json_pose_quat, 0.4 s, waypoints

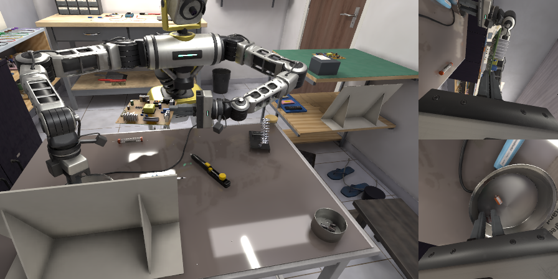R 469 -419 750, 5 -7 -100, 85 53 0, 13. L 367 -119 900, -24 -97 0, 0 0 100, 1. Base. Camera 1014 -243 1242, -77 29 -57, 34 94 3
{"right": {"position": [0.469, -0.419, 0.750], "rotation": [0.038, 0.485, 0.873, -0.022], "gripper": 0.013}, "left": {"position": [0.367, -0.119, 0.900], "rotation": [0.703, 0.701, -0.087, -0.085], "gripper": 0.001}, "base": [0.000, 0.000, 0.000]}

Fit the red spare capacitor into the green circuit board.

{"right": {"position": [0.469, -0.419, 0.748], "rotation": [0.039, 0.484, 0.874, -0.020], "gripper": 0.000}, "left": {"position": [0.366, -0.119, 0.901], "rotation": [0.704, 0.700, -0.086, -0.086], "gripper": 0.000}}
